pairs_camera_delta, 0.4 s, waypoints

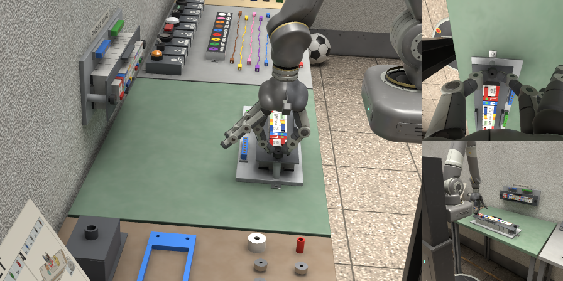R 160 12 1612, -4 89 46, -100 -6 5, 15, tips 0 -20 176, 30 125 157, 0 19 178, -30 119 162. Camera 837, 4 -89 -45

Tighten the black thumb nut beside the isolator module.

position x=+1 y=+1 z=+2 rotation rx=-2.1 ry=+41.8 rz=+21.6 grip=-1 thumb thumb_x=+0 thumb_y=-2 thumb_z=+1 index index_x=+0 index_y=+0 index_z=+0 middle middle_x=+0 middle_y=-3 middle_z=+0 ring ring_x=+0 ring_y=+6 ring_z=-6
